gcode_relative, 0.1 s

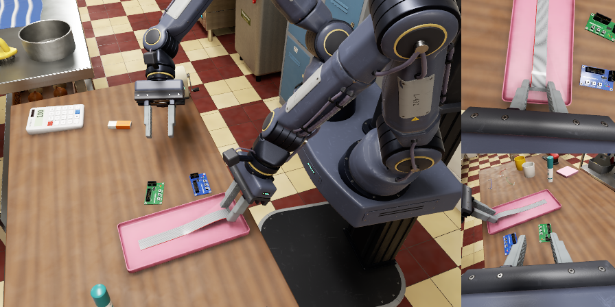R 540 -10 932, 14 83 -54, 98 -18 -2, 40. L 415 175 847, 49 8 -87, 17 -99 0, 29. Camera 531 689 1526, -16 -70 -70, -98 21 1

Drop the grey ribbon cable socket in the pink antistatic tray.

T2 G91 G1 X0.0 Y0.2 Z0.3 A0.0 B0.0 C0.0 S46.2
